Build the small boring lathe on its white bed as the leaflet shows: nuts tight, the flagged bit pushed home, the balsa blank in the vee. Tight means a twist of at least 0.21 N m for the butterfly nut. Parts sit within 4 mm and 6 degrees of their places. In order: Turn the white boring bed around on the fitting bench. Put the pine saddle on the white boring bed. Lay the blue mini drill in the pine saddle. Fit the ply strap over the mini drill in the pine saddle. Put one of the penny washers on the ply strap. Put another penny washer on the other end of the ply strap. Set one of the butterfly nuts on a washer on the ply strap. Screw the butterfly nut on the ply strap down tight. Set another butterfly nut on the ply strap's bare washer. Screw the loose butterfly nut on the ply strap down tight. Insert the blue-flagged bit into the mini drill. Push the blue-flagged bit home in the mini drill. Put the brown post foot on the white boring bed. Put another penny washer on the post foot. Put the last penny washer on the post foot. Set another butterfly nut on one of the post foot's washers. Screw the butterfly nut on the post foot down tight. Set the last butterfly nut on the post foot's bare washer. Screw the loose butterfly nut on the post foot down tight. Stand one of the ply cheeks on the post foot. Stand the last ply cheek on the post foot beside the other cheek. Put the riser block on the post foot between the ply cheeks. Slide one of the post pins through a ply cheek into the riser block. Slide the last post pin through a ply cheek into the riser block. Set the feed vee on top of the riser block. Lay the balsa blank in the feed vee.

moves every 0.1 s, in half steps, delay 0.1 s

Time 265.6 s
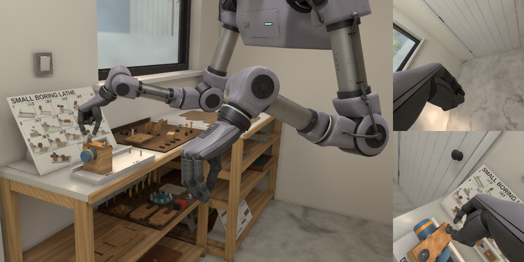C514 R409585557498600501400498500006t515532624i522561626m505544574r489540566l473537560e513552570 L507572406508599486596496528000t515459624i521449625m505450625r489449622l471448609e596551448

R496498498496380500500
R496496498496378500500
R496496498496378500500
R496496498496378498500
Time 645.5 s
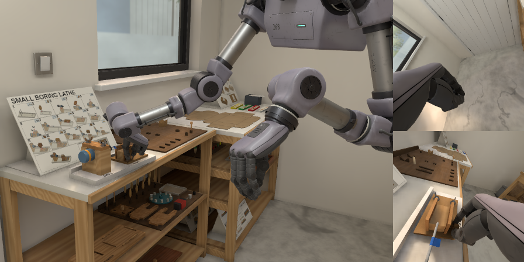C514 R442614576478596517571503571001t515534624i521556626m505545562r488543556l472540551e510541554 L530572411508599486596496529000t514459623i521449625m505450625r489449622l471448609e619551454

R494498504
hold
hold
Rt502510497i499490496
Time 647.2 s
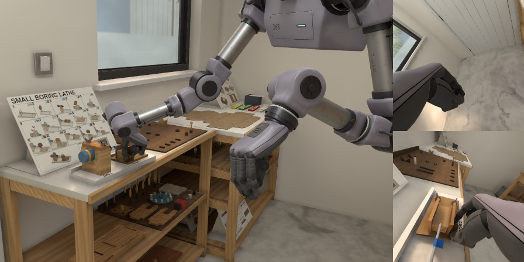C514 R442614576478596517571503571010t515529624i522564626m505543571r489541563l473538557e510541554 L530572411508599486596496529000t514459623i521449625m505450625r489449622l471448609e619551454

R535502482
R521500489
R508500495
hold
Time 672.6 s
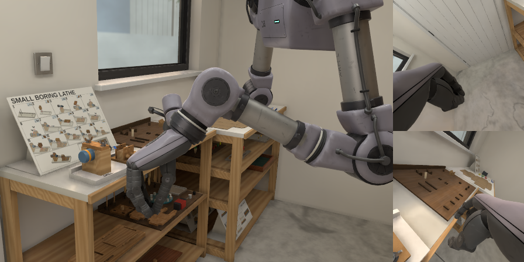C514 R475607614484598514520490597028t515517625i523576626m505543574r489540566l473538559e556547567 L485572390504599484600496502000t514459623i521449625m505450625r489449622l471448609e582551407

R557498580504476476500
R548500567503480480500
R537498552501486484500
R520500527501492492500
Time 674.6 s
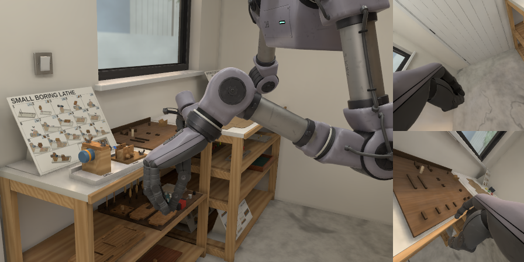C514 R486607636499599515495485599028t515517625i523576626m505543574r489540566l473538559e565535590 L493572394505599484600496506000t514459623i521449625m505450625r489449622l471448609e588551413

B470455540
B466450544
B464446548
B462443552
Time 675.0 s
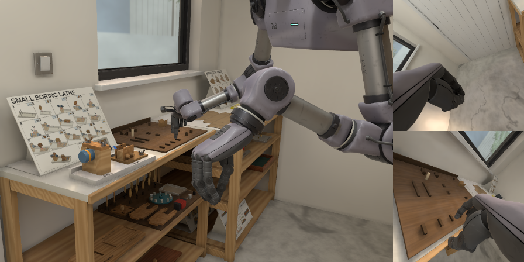C514 R479607645497599515483485597028t515517625i523576626m505543574r489540566l473538559e563535608 L515572406507599485598496518000t514459623i521449625m505450625r489449622l471448609e605551435

B462441553
B462441553
B462441552
B462443551
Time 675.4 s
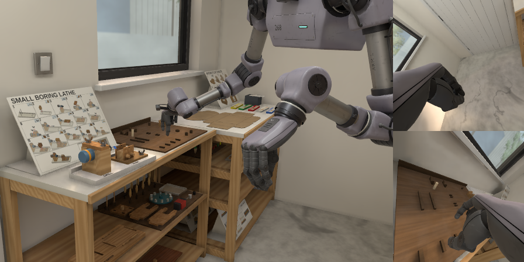C514 R467607656494599514468485594028t515517625i523576626m505543574r489540566l473538559e556535632 L540573426509599486594496533000t514459623i521449625m505450625r489449622l471448609e625551468

B464446549
B467450546
B470455541
B473460536
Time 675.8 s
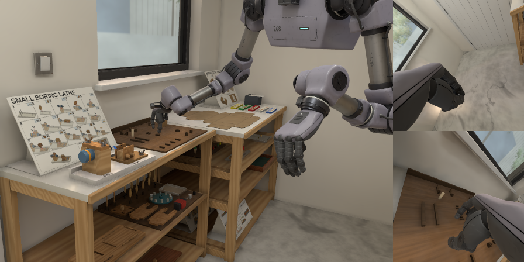C514 R456607664493599513456485588028t515517625i523576626m505543574r489540566l473538559e547535654 L560572447511599488589496546000t514459623i521449625m505450625r489449622l471448609e639551501

B477467530
B483475523
B488483516
B494491508
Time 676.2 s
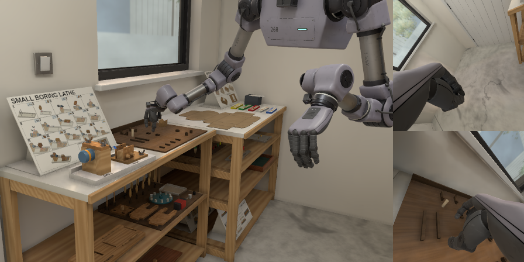C514 R448607669492599513448485584028t515517625i523576626m505543574r489540566l473538559e539535667 L570573460512599489584496553000t514459623i521449625m505450625r489449622l471448609e645551523

hold
hold
hold
hold
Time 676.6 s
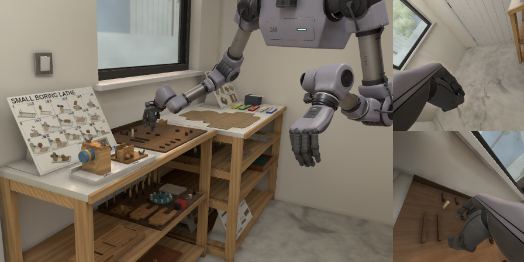C514 R448607668491599512448485584028t515517625i523576626m505543574r489540566l473538559e538535669 L571572461512599489584496554000t514459623i521449625m505450625r489449622l471448609e645551527

hold
R503500522504496496500
R505500548507490492500
R509498576509486489500
R510498592511482487500
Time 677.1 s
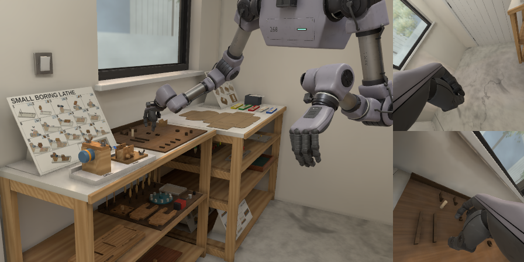C514 R448607672493599514446484583028t515517625i523576626m505543574r489540566l473538559e538533672 L571572461512599489584496554000t514459623i521449625m505450625r489449622l471448609e645551526

R512500599513482485500
R513500605515480483500
R513500605515480483500
R513498601515480483500
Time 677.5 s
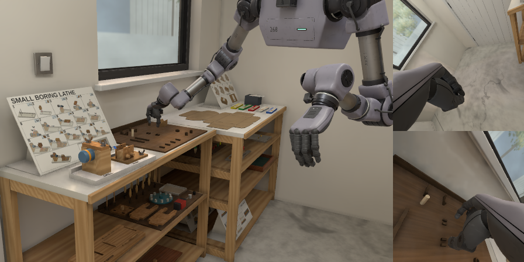C514 R451607694502597524432484572028t515517625i523576626m505543574r489540566l473538559e536522682 L571572461512599489584496554000t514459623i521449625m505450625r489449622l471448609e646551526

R515498603515480483500
R513500603515480485500
R513500603515480485500
R514500599513482485500
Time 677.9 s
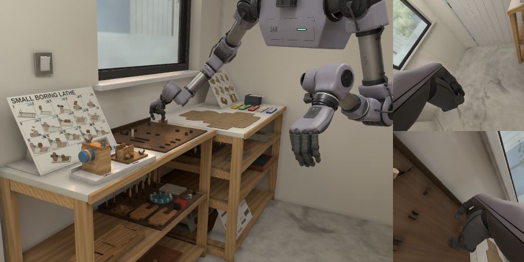C514 R454606717509593535421486559028t515517625i523576626m505543574r489540566l473538559e535515687 L571573462512599489584496554000t514459623i521449625m505450625r489449622l471448609e646551526

R514500593513482485500
R511500581511484487500
R508500558509488491500
R505500542508492495500
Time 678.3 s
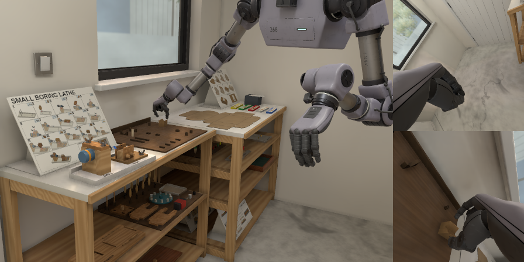C514 R457606736514588544412490547028t515517625i523576626m505543574r489540566l473538559e534515687 L571573462512599489584496554000t514459623i521449625m505450625r489449622l471448609e645551527

R503500522504496498500
hold
hold
hold
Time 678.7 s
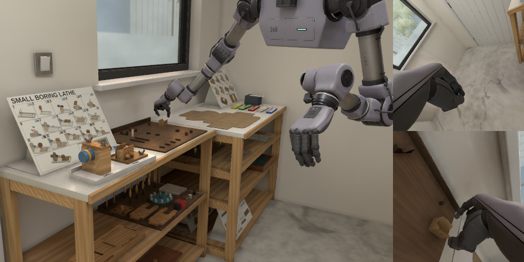C514 R458606742515587548410491544028t515517625i523576626m505543574r489540566l473538559e533516685 L571573462512599489584496554000t514459623i521449625m505450625r489449622l471448609e645551527

hold
hold
R496520502
R494540504
R496544504
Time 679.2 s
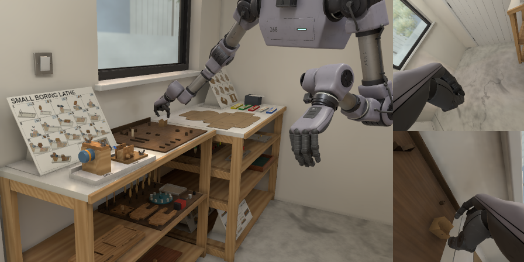C514 R457609743515587548411491544028t515517625i523576626m505543574r489540566l473538559e532518684 L571573462512599489584496554000t514459623i521449625m505450625r489449622l471448609e645551527

R501534508
R502520506
hold
hold
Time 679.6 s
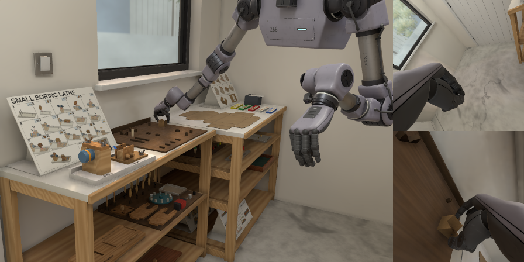C514 R457615744515587548411491544028t515517625i523576626m505543574r489540566l473538559e526527673 L571572461512599489584496554000t514459623i521449625m505450625r489449622l471448609e645551527

hold
hold
Rt500504500i499496500
Rt500507500i499493500
Ri499492500
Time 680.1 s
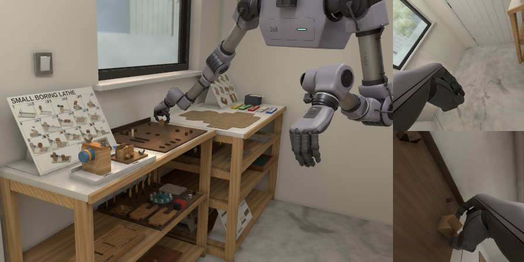C514 R457615744515587548411491544025t515519625i523574626m505543574r489540566l473538559e526528673 L571573462512599489584496554000t514459623i521449625m505450625r489449622l471448609e645551527

Rt500505500i499492500
Rt500505500i499492499
Rt500503499
Rt501512497i499487496m500500498r500500498l500500499
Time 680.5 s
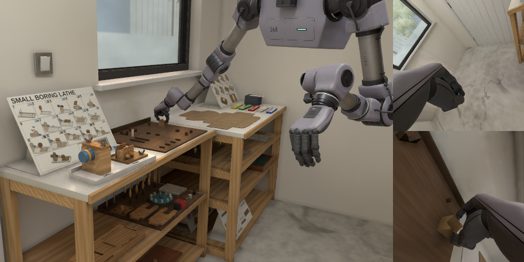C514 R457615744514587548411491544017t514523625i522567627m505543574r489540566l473538559e526527673 L571573462512599489584496554000t514459623i521449625m505450625r489449622l471448609e645551527

Rt502520494i498481493m500500497r500500497l500500497
Rt503523493i498479491m500500497
Rt504524493i498478491m500500497r500500497
Rt505523494m500500497r500500497l500500498
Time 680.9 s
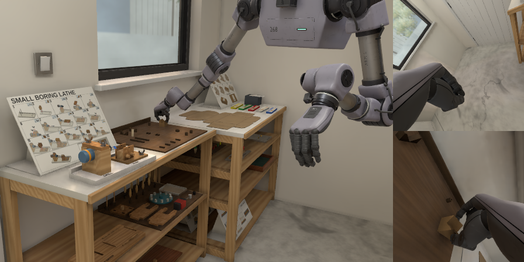C514 R457615744515587548411491544015t513525624i522565626m505543571r489540563l473538556e526527673 L571573462512599489584496554000t514459623i521449625m505450625r489449622l471448609e645551527

Rt505522494m500500497l500500498
Ri498478492m500500497r500500497l500500498
Rt505523494m500500497l500501498
R500494502
R500488502m500500497r500501498l500501498
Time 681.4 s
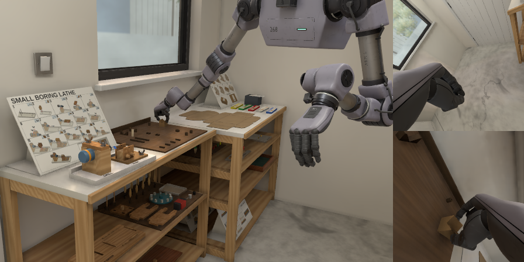C514 R457615744515587548411491544015t513524624i522565626m505543566r489540559l473538554e526528673 L571572462512599489584496554000t514459623i521449625m505450625r489449622l471448609e645551527

R498482502
R498478494
R494480466500502500500m500501499r500501499l500501499
R490486435
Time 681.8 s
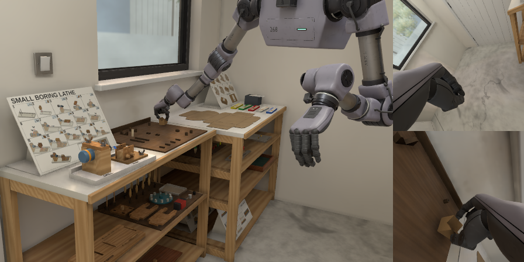C514 R457612743514587548411491544015t513525624i522565626m505543564r488541557l473539552e530524678 L571572461512599489584496554000t514459623i521449625m505450625r489449622l471448609e645551527

R488490407498504498500
R485488395498506498500
R483488391500506498500
R485488389500506498500
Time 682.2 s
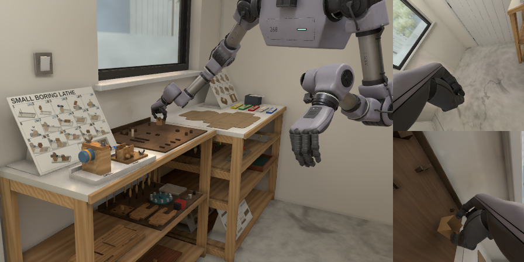C514 R455609726516587547412491546015t513525624i522565626m505544563r488542556l472540551e534519684 L571573462512599489584496554000t514459623i521449625m505450625r489449622l471448609e645551527

R485488391t506522494m500501500r500501499
R481486389498504498500
R481488391498506496500
R481486387500506496500
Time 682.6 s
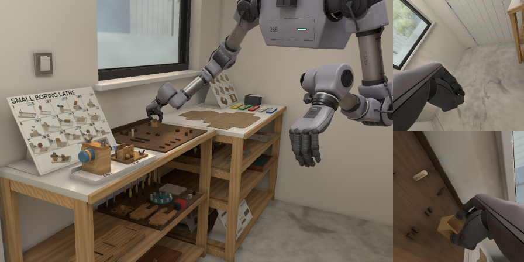C514 R452606703518587546413492549016t514525624i522565626m505545563r488543556l472540551e534523681 L571573462512599489584496554000t514459623i521449625m505450625r489449622l471448609e645551527

R483488387500506498500
R485488389500506498500
R485488391500504498500
R483486391498504498500
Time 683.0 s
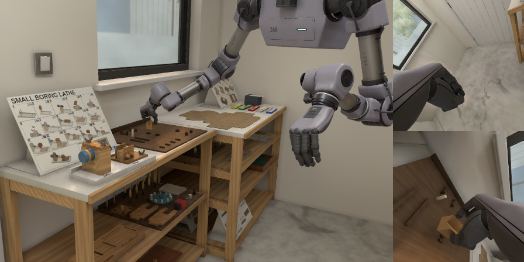C514 R448603680521587545415493553016t515525624i522565626m505545563r488543555l472540551e532534669 L571572462512599488584496554000t514459623i521449625m505450625r489449622l471448609e645551527

R483488389498506498500
R483486389500506498500
R483488387500504498500
R483488389500504498500
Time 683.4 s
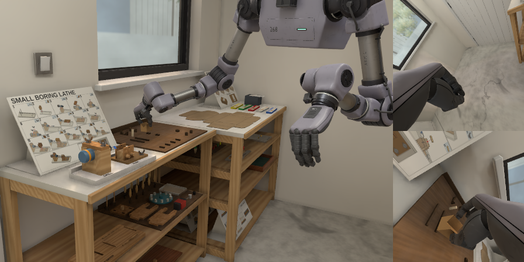C514 R445601659524587543417495556016t515525624i522565626m505545563r488543555l472540551e529544650 L571573462512599489584496554000t514459623i521449625m505450625r489449622l471448609e645551527

R483488391500506498500
R483488391500506498500
R483486391500504498500
R483486389500504498500
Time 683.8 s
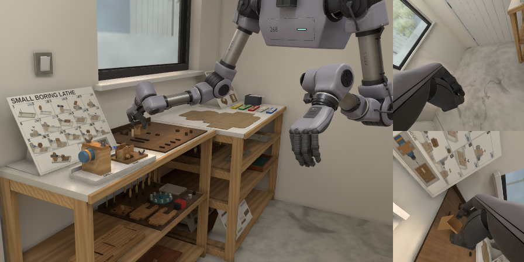C514 R441598633527587542419496559016t515525624i522565626m505545563r488543555l472540551e524549628 L571573462512599488584496554000t514459623i521449625m505450625r489449622l471448609e645551527

R485488391498506498500
R485488389498506498500
R483486389
R483486395500504500500
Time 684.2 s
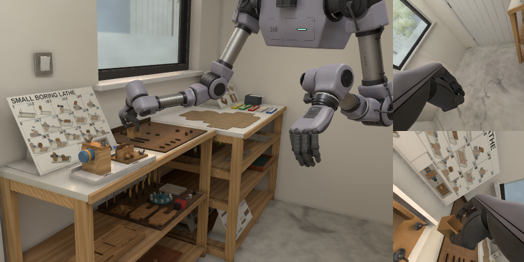C514 R438595610529587540422498562016t515525624i522565626m505545563r488543555l472540551e518546607 L571573462512599488584496554000t514459623i521449625m505450625r489449622l471448609e645551527

R486488401500504498500
R486492413498504498500
R490506441
R496518466
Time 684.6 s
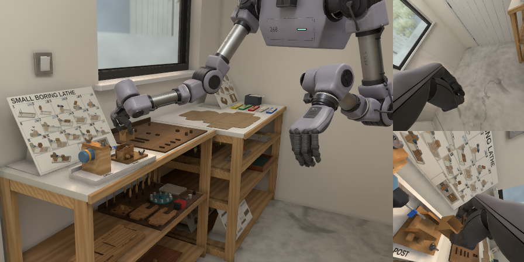C514 R435592589531586540423499564016t515525624i522565626m505545563r488543555l472540551e511539589 L571572461512599488584496554000t514459623i521449625m505450625r489449622l471448609e645551527

R501516488500502500500
R500506496
hold
hold
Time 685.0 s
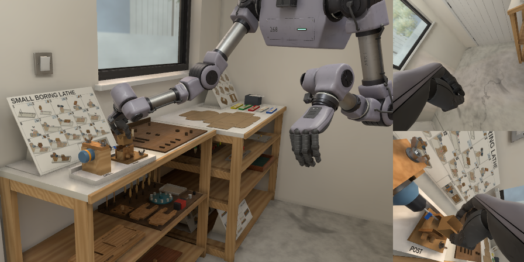C514 R434595584532586539424499565016t515525624i522565626m505545563r488543555l472540551e509535585 L571572461512599489584496554000t514459623i521449625m505450625r489449622l471448609e645551527

R500502502500498500500
R500504502500494498500
R500508502498492496500
R498510502498494498500
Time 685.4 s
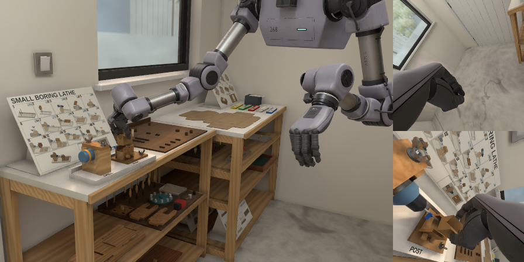C514 R434595585532586540423499564016t515525624i522565626m505545563r488543555l472540551e509536586 L571573462512599489584496554000t514459623i521449625m505450625r489449622l471448609e645551527

R496510502
R496508502502500502500
R496504502502500504500
R500506500505500508500
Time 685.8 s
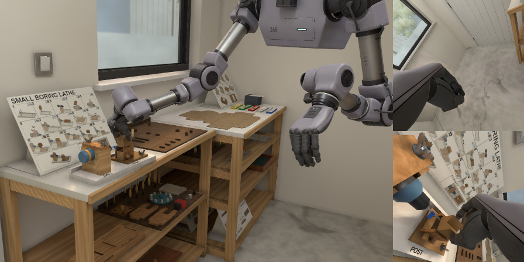C514 R434597585531586540421500562016t515525624i522565626m505545563r488543555l472540551e509536586 L571573462512599489584496554000t514459623i521449625m505450625r489449622l471448609e645551527

R504508498507500510500
R506510496507500510500
R504508496505500510500
R504506498
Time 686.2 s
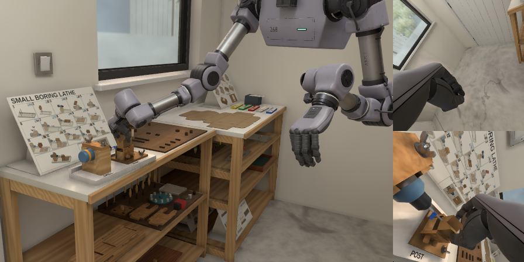C514 R434599585526586543421493561016t515525624i522565626m505545563r488543555l472540551e510536585 L571572461512599489584496554000t514459623i521449625m505450625r489449622l471448609e645551527

hold
hold
hold
R500510500
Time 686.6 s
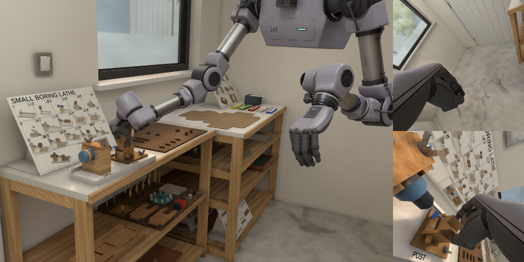C514 R434600585524586544422490561016t515525624i522565626m505545563r488543555l472540551e511537585 L571573462512599489584496554000t514459623i521449625m505450625r489449622l471448609e645551527

R500518500
hold
R500504500
hold
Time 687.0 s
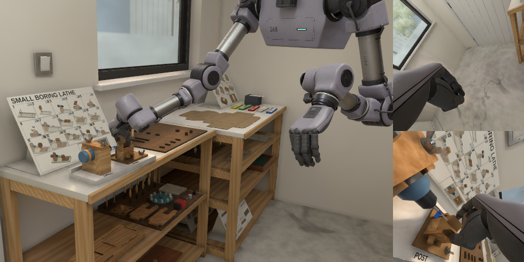C514 R434602585524586544422490561016t515524624i522565626m505545563r488543555l472540551e510536584 L571573462512599489584496554000t514459623i521449625m505450625r489449622l471448609e645551527

hold
R500500500500500500500
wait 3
Rt503514497i499486496
Rt501502500i500498500
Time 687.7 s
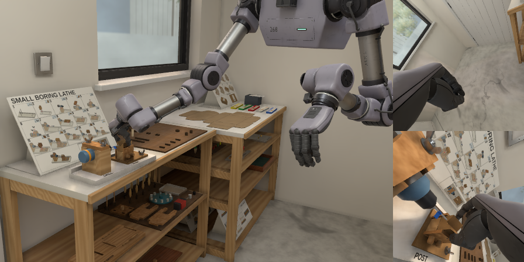C514 R434602585523586545422489561016t515524624i522565626m505545563r488543555l472540551e510536584 L571573462512599489584496554000t514459623i521449625m505450625r489449622l471448609e645551527

Rt500499500i500501500
hold
Rt500500499
Rt500499500i500501500
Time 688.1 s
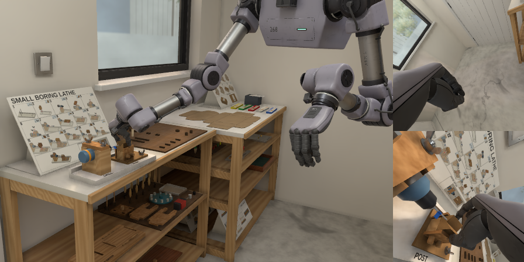C514 R434602585523586545422490561019t515522625i522567626m505545563r488543555l472540551e510536584 L571572462512599489584496554000t514459623i521449625m505450625r489449622l471448609e645551527

Rt500496500i500504500
Rt500494500i501508499m500499505r500498504l500499503
Rt500496500i501508499m500498507r500499505l501498505
Rt500499500i500504500m500498508r500499505l501498506
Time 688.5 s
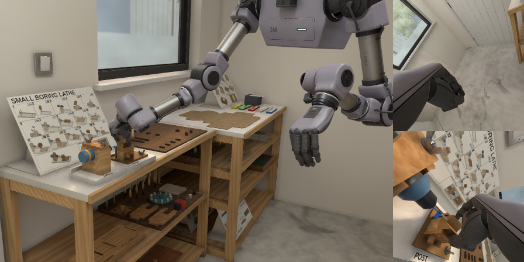C514 R434602585523586545422490561024t515519624i523571626m505545564r488542556l472540552e510536584 L571573462512599489584496554000t514459623i521449625m505450625r489449622l471448609e645551527

R500494500t500501500i500500501m500500506r500499506l500499505
R502482500i500498500m500500504r500499505
R502470498t500501500r500499504l500500502
R500462498
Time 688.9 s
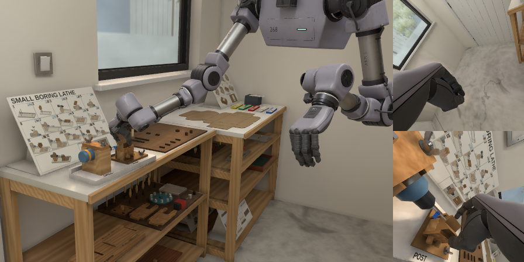C514 R434600585523586544422490562026t515518624i523575626m505543573r489541564l473538558e511536585 L571572462512599489584496554000t514459623i521449625m505450625r489449622l471448609e645551527

R500464500500500498500m500500501
Rr500500501
R500494500
hold
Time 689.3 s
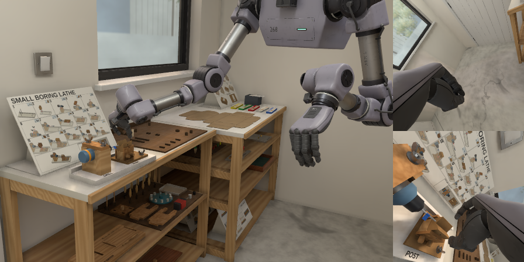C514 R434593584524587544422490561025t515518624i523574625m505543574r489540566l473538559e513538586 L571573462512599489584496554000t514459623i521449625m505450625r489449622l471448609e645551527

hold
R497498522504496500500t500503500i500498500
R497498546508492499500t500505500i499495500
R495500574512488499500t500505500i499496500
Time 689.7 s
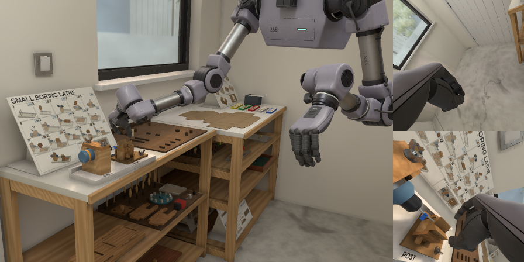C514 R434593587523586546421489560023t515520624i523573625m505543574r489540566l473538559e513538587 L571572461512599489584496554000t514459623i521449625m505450625r489449622l471448609e645551527

R494500589514484499500t500505500i499496500
R492502597516482499500t500504500i499496500
R492504601518482499500t500504500
R493508603518482499500t501504499i500496499
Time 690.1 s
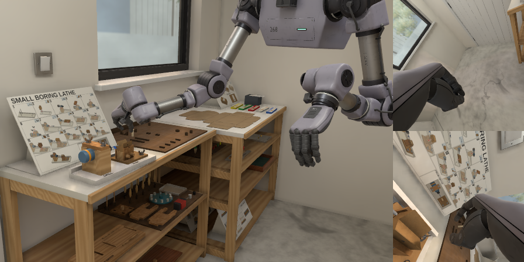C514 R432593606518580557414484549015t515525625i522567625m505543574r489540566l473538559e517545599 L571572462512599489584496554000t514459623i521449625m505450625r489449622l471448609e645551526

R492510601516482499500t501515496i499487496m500500497r500500497l500500498
R494514601516482497500t500500499i500501500m500501500r500499500l500500501
R494516599518482497500t500506499i499495499m500500499r500500499l500500499
R492518601518482499500t499494502i500506502m500500502r500500501l500500501
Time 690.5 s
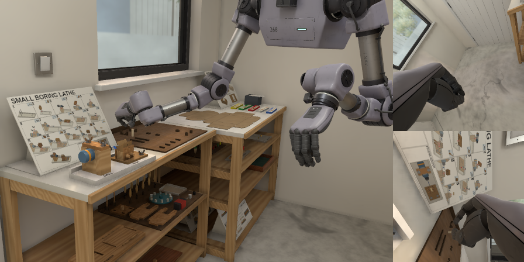C514 R430595628511572569408481535004t515533623i522561624m505544573r489540565l473538559e521548615 L571572462512599489584496554000t514459623i521449625m505450625r489449622l471448609e645551526

R493520603518482499500t500502500i500498500m500499500
R494524601516482499500t500495501i501504501m500500501r500500501
R494526599516482499500i500503501
R494528601516482499500
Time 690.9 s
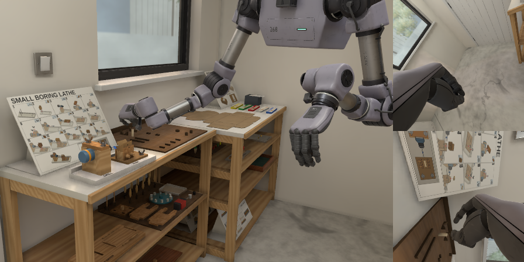C514 R429599650503562578404479520007t515531624i522562625m505543574r489540566l473538559e524548631 L571572461512599489584496554000t514459623i521449625m505450625r489449622l471448609e645551526

R494528595516482499500
R496530588516484499500
R495528574512486499500
R495520554508488499500
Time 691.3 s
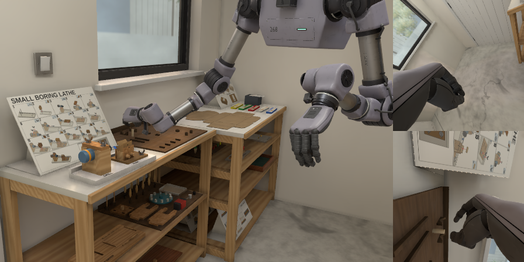C514 R427605669494553585403478506011t515528624i522565626m505543574r489540566l473538559e524546641 L571573462512599489584496554000t514459623i521449625m505450625r489449622l471448609e645551527

R497514540506492500500
R499508522
R498504506500498500500
hold
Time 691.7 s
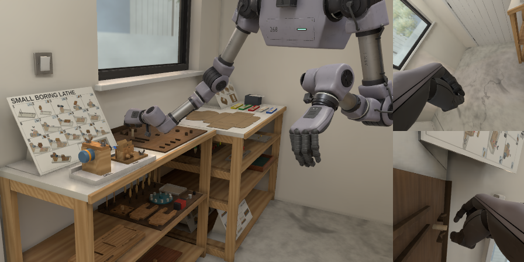C514 R426608676490550586402479501011t515528624i522565626m505543574r489540566l473538559e523544644 L571573462512599489584496554000t514459623i521449625m505450625r489449622l471448609e645551527

hold
R499516510500488502500
R497532520500478502500
R500534528500480500500
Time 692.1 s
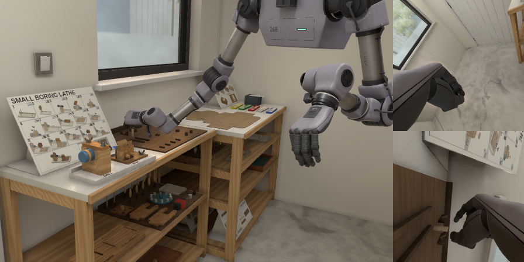C514 R426609677487550586402478498011t515528624i522565626m505543574r489540566l473538559e523544645 L571572461512599489584496554000t514459623i521449625m505450625r489449622l471448609e645551527

R496524524500490498500
R495512516
hold
hold
